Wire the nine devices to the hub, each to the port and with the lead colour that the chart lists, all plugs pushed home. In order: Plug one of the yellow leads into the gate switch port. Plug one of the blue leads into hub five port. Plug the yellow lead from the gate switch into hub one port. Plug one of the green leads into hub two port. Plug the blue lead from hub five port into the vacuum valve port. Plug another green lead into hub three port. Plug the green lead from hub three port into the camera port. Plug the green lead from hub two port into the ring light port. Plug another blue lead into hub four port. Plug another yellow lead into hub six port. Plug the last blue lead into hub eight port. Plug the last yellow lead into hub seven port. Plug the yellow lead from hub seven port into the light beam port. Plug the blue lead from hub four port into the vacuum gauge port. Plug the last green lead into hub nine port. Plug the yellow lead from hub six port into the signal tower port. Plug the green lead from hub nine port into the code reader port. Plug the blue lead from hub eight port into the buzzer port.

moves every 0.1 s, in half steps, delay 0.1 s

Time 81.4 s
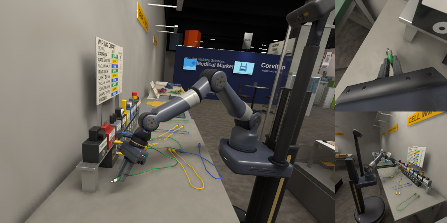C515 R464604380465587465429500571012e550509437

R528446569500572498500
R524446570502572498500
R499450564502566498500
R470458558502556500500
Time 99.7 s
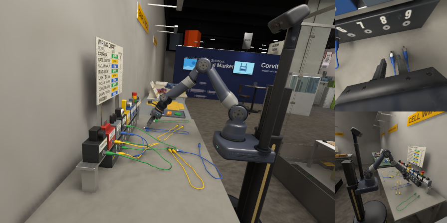C515 R471607538450587495490500599027e556492525

R502540498
R502530500
R502520500
R502514500
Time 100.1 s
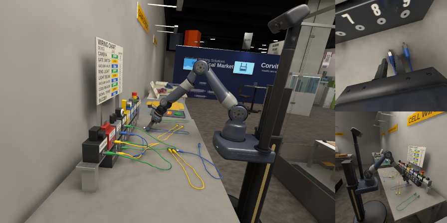C515 R471615538450587498497500600023e552496525

R502510500
R502508500
hold
hold
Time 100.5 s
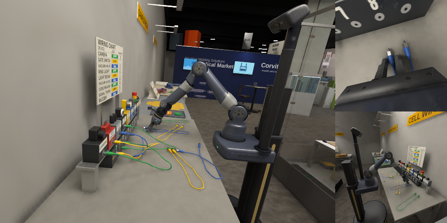C515 R471618537450587498497500600023e551498525

R502500500500502500477
hold
hold
hold
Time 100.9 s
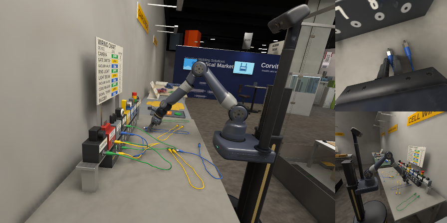C515 R471618537450587499497500600013e550498525

hold
hold
hold
hold
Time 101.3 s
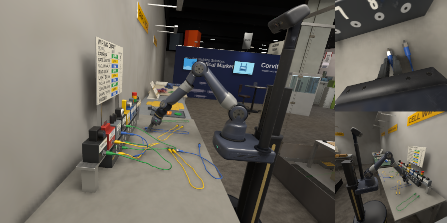C515 R471618537450587498497500600012e550498525

hold
hold
hold
hold
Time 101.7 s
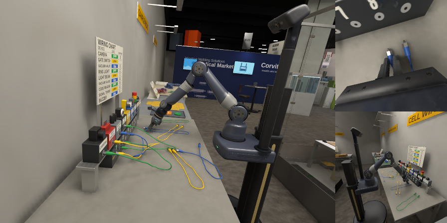C515 R471618537450587498498500600012e550498525

hold
R502474500
R503450492498500500500
R507438463490500499500
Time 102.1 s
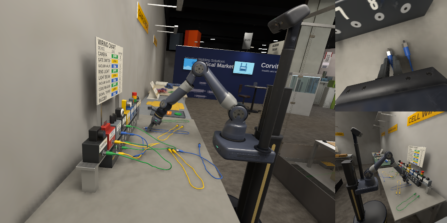C515 R471617537450587498498500600012e552497525

R511444430482502498500
R516456399473502497500
R519472381467502496500
R518478371463502497500
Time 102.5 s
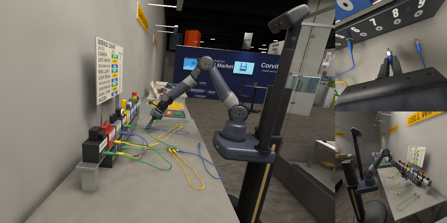C515 R473604523451587489499513599012e558489519

R514480373464502499500
R498488387468502498500
R478498408474502499500
R461512448484500500500
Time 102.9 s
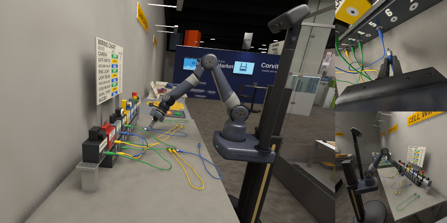C515 R476601496453582468502537593012e559487511

R457518479
R473510497498500500500
hold
hold
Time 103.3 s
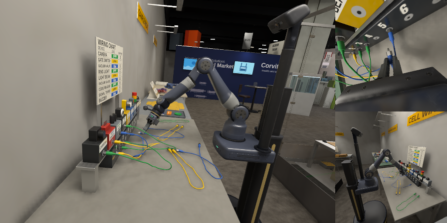C515 R468603489453580462502544590012e553493510

hold
hold
hold
R500498502
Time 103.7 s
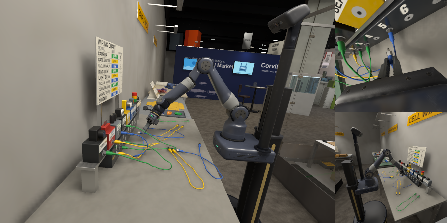C515 R468603489453580462502544590012e553493510

R500498504
hold
hold
hold
hold
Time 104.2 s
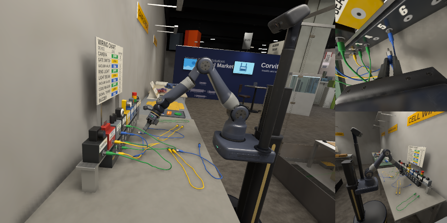C515 R468603490453580462502544590012e553493510

hold
hold
hold
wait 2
R490506483
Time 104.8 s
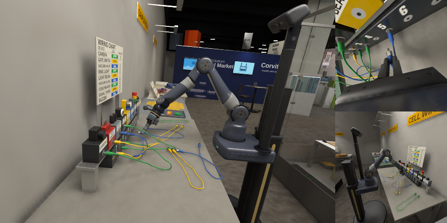C515 R468603490453580462502544590012e553493510

R476512467
R464516454
R460516451
R461512461
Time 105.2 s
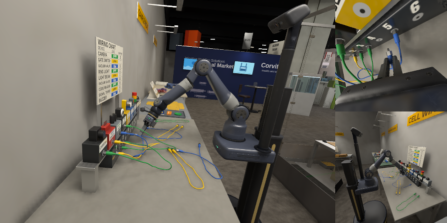C515 R464605485453580462502544590012e550496506

R469506476
R481500490
R488498500
R488498501
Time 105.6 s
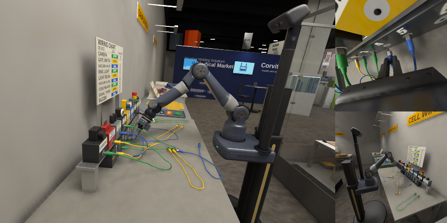C515 R456608477453580462502543590012e545501503

R488498501
R488496501498502502500
R488496503
R486496504
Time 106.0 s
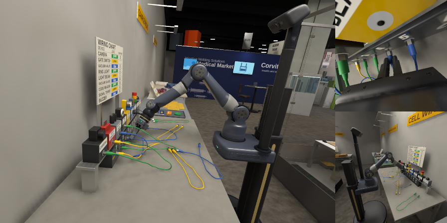C515 R454608477453580462502544590012e544503503

R482494504
R482494504500502504500
R484494504
hold
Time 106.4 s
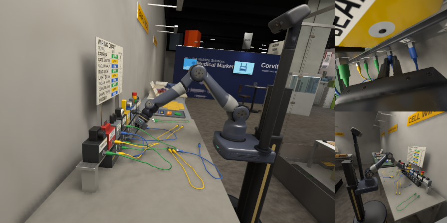C515 R452608477454580462502544590012e543504503

hold
R496496502500502502500
R502498502500500500515
R502498502500500500512
hold
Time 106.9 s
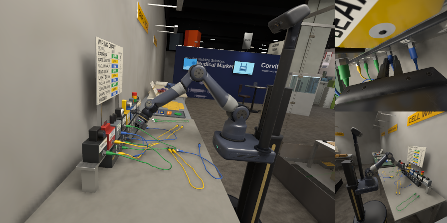C515 R452608477454580462502544590018e543504503

hold
R506496501
R515478510
R527458523500504500500
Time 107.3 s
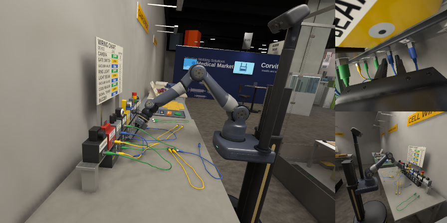C515 R452608477454580462502544590024e543504503

R537444540504520501500
R542444549508534501506
R541458553510544499500
R537476558510548497500
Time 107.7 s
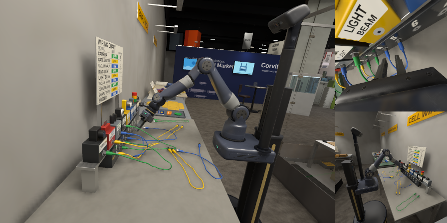C515 R460596486448581474519540590028e553493505

R540486560508546497500
R544488565508544499500
R549492570510542497500
R556496578509544495500
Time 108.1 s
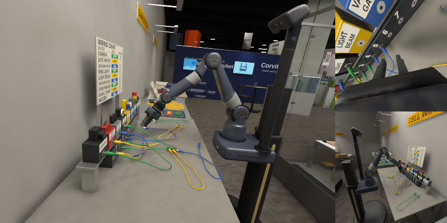C515 R468594498444583495545535582030e562485504

R566498589509548495500
R575500601509554493500
R582500609509556491500
R587500614509560489500
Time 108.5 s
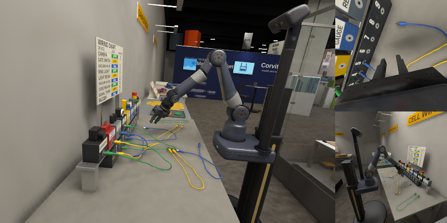C515 R483593520453585523576527559030e569481506

R589502612509560489500
R588502610507558489500
R590504608504560487500
R592506607504562485500
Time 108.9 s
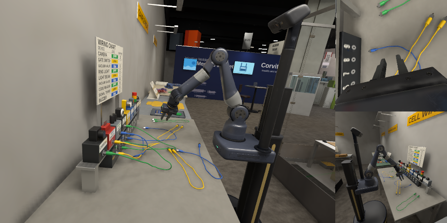C515 R502594544474587543596518522030e573478511

R590510604504566483500
R587516598502570484500
R576528579498568484500
R560536559496562486500
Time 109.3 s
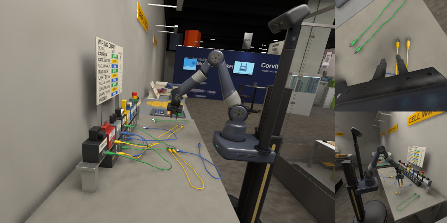C515 R519596563503587549597508479030e572480519

R539542541499544490500
R526542529499522494500
R514526514500508496500
R505508505
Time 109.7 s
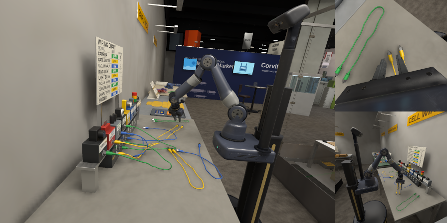C515 R529605573526587542586500448030e564487528

hold
hold
R497522504500498502493
R493544509
R495544507500498500500
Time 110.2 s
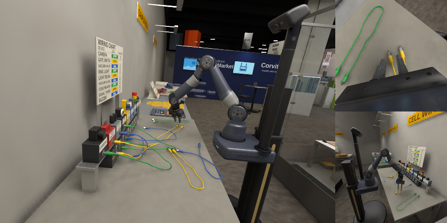C515 R528608574526587543586500448028e562489529

R498528502
R502520500
R502514498
R502512498
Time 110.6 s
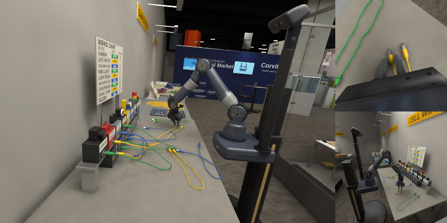C515 R528615575525587543586500449023e558493532

R502510500
hold
hold
R500498500500500500477
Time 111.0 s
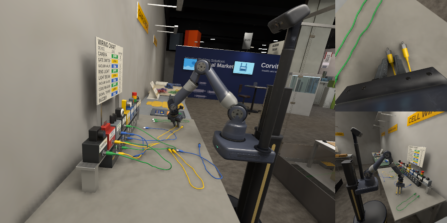C515 R528617575525587543586500449023e556495532

hold
hold
hold
hold
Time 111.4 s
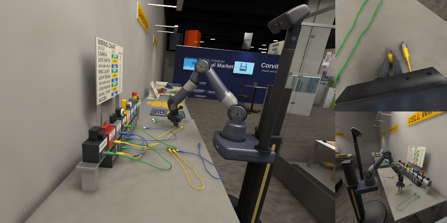C515 R528617575525587543586500449012e556495532

hold
R502474498
R497450492500494500500
R476444473500474500500
R454454451500452500500
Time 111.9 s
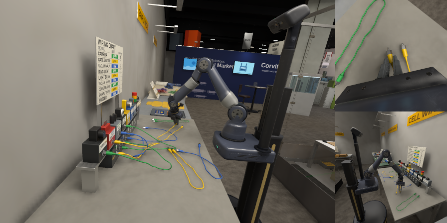C515 R527611574523587544588500453012e559491530

R433470432500434500500
R426488421500424500500
R418494411500420500500
R418496409498420500500
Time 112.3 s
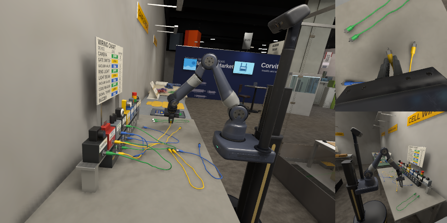C515 R512605558499587550600500502012e563486520

R418496410498418500500
R420496409498418500500
R420496407498418500500
R422496407498418500500
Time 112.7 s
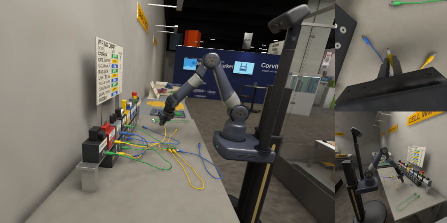C515 R496605541475587542585499553012e563485512

R426496410498422500500
R431494418498428502500
R436496425500436502500
R441498435500444500500
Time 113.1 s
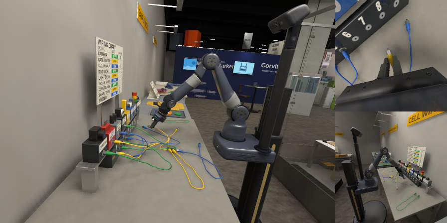C515 R480604521456587521542500591012e561486508

R437506447498452500500
R430514458498462500500
R434520476500478500500
R451518492500492500500
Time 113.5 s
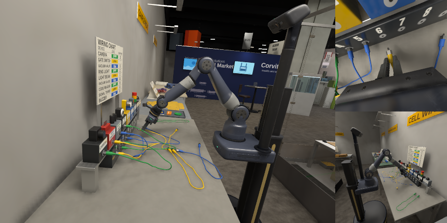C515 R464606508452587503505500600012e554492507

R472510500
hold
hold
R502498502
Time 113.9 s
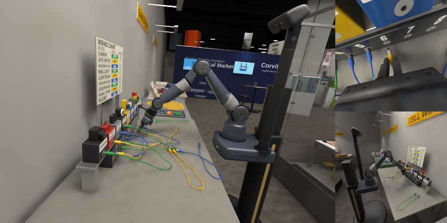C515 R459608507451587502503500600012e549497507

R500500502
R496500502
R490498503500498500500
R488498503
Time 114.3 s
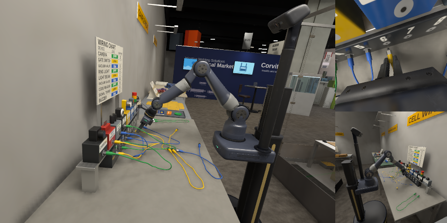C515 R458609507452587502503500600012e549497507

R488498503
R488498501
R488498501
R488496501
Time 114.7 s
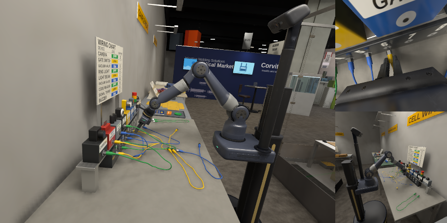C515 R455609507452588501502500600013e547499507

R486496502
R482496502499502504500
R480496502
R482496502
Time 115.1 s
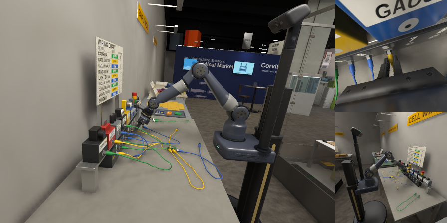C515 R453608507452588501502500600012e546500507

R484494502
R484494502501500506500
hold
hold
R492496501500500504500
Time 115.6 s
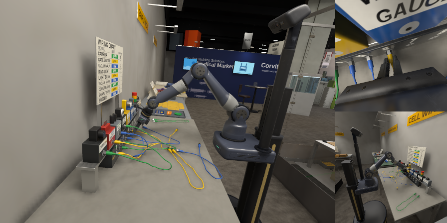C515 R453608507453588501502500600012e546501507

R500498502500500502514
R502498502500500500512
hold
hold
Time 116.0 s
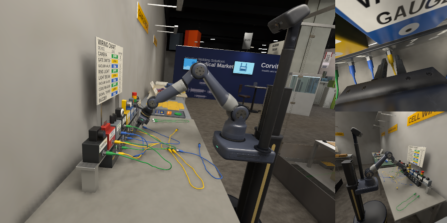C515 R453608508453588501502500600024e546501507

R504494500
R516476500
R532456496
R559450485500502502500
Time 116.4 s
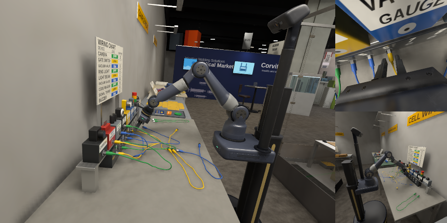C515 R455605507453588501502500600024e547499507

R583458469500504502506
R599480455500504502500
R612496444500506500500
R615504439498506500500
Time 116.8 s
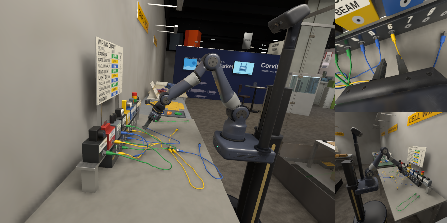C515 R473598500452587503505500600030e560487504

R613504439498506500500
R616506441500506500500
R614506441500506500500
R615508439500506500500
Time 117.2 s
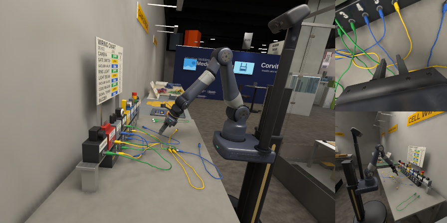C515 R495599488451587505509500600030e573479497

R613510439500508500500
R606514444498508502500
R589518453
R560526466500504500500
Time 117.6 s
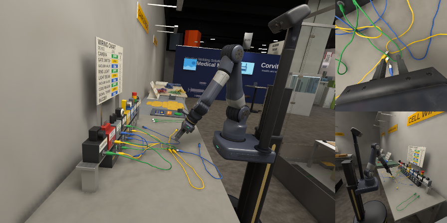C515 R519601475450586507514500599030e584475490

R528528480
R509520491
R504508500
hold
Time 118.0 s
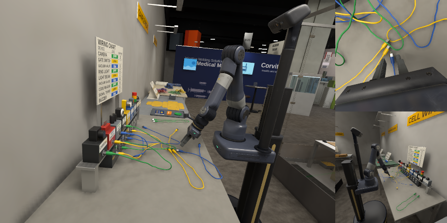C515 R528606469450586509516499599030e584477484

hold
R498498502
hold
R500512500498506500493
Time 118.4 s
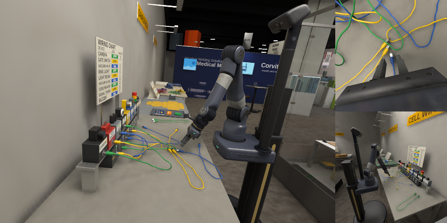C515 R528606470450586508516500599030e584477484

R502534498498516500500
R500544498500518500500
R500534498
R502524500
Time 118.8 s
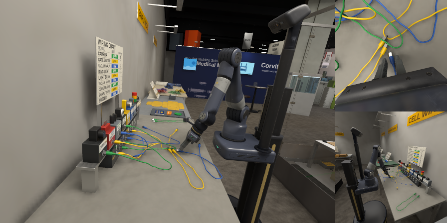C515 R528612469451586512524500597023e579481479

R502516502
R500512502
R500510502
R500508502
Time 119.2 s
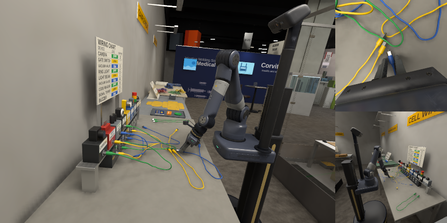C515 R528617469451586513525500597023e575484476

hold
hold
R500502502500500498477
hold
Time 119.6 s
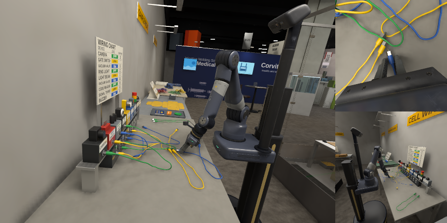C515 R528617469451586513525500597023e574484475

hold
hold
hold
hold
R499476506
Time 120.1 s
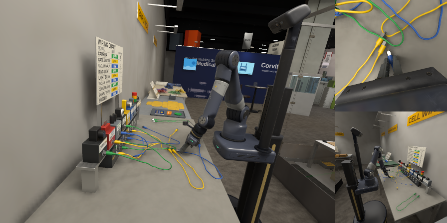C515 R528617469452587513525500597012e574484476

R494450513
R474444535500496500500
R453454560500494500500
R432470581500492500500
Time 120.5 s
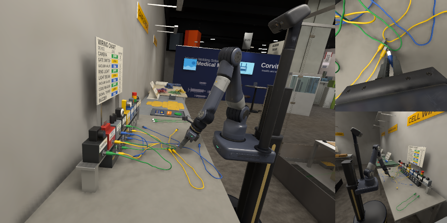C515 R525609472452587512524500597012e579479483

R421486593500492500500
R421494593500492498500
R428494586500492500500
R435492577500492500500
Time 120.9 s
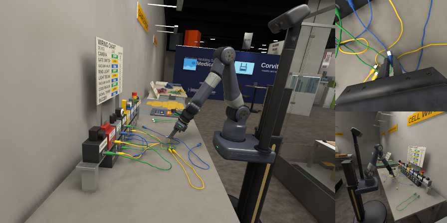C515 R509606491452588509519500598012e575478496

R444494567502492500500
R449494561502492500500
R449494561502494500500
R442494572500494500500
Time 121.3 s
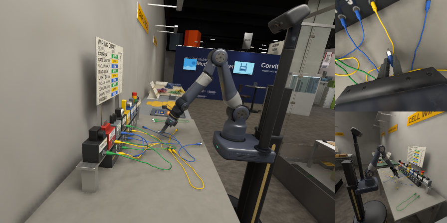C515 R497605505452588506514500599012e569481505

R434494581500492498500
R426496588502490498500
R419498591502490500500
R417504581500492500500
